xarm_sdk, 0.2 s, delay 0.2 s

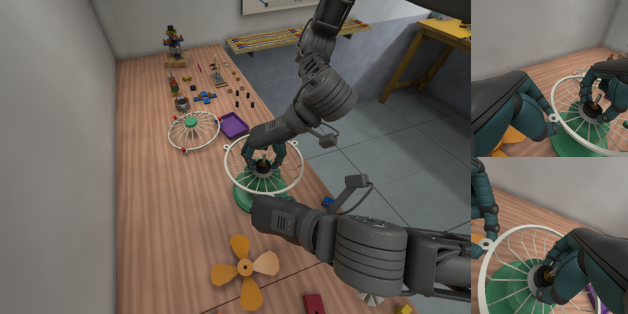R 394 -1 131, 0 0 -100, 89 -45 0, 36, tips 16 18 125, 24 69 126, 6 70 126, -10 40 66. L 426 103 146, -29 -57 -77, -89 45 0, 4, tips 15 -33 124, 16 -59 126, 7 -44 63, -10 -43 56. Base. Camera 568 296 560, -21 -61 -76, -94 34 -1
right.set_servo_cartesian([394.2, -1.1, 130.7, 179.9, -0.3, 63.5])
right.set_gripper_position(320)
right.move_thumb(15.6, 18.4, 124.6)
right.move_index(23.8, 69.3, 125.5)
right.move_middle(6.4, 69.8, 125.9)
right.move_ring(-9.8, 40.0, 65.6)
left.set_servo_cartesian([425.7, 102.9, 146.0, -179.9, -40.0, -117.0])
left.set_gripper_position(37)
left.move_thumb(15.2, -32.7, 123.8)
left.move_index(15.6, -59.3, 125.7)
left.move_middle(6.8, -44.4, 63.2)
left.move_ring(-10.1, -43.1, 56.4)
base.move(0.0, 0.0, 0.0)

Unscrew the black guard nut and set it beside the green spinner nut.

right.set_servo_cartesian([393.6, -0.2, 130.2, 180.1, -0.1, 103.4])
right.set_gripper_position(158)
right.move_thumb(16.6, 40.9, 119.9)
right.move_index(22.9, 61.6, 123.2)
right.move_middle(5.5, 59.9, 122.2)
right.move_ring(-9.8, 40.5, 63.1)
left.set_servo_cartesian([425.3, 102.7, 145.8, -180.1, -40.0, -116.9])
left.set_gripper_position(0)
left.move_thumb(16.9, -41.7, 121.7)
left.move_index(16.6, -50.9, 122.9)
left.move_middle(6.7, -44.3, 63.2)
left.move_ring(-10.0, -43.2, 56.4)
base.move(-0.2, 0.0, 0.0)
